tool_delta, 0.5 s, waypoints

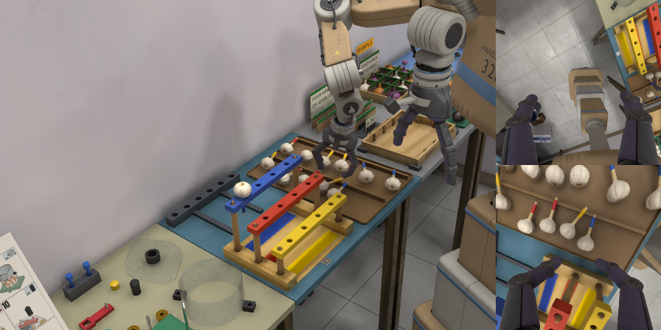R 164 873 1294, -13 98 17, 90 19 -39, 51, tips 0 -35 146, 0 33 147. L 270 565 858, 0 100 0, -40 0 92, 126, tips 0 75 146, 0 -74 147. Base. Camera 994, -4 54 84, 100 8 0

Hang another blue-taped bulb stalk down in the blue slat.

R502516558498518498501t500500500i500501500 L500500500500500500500 B500500500
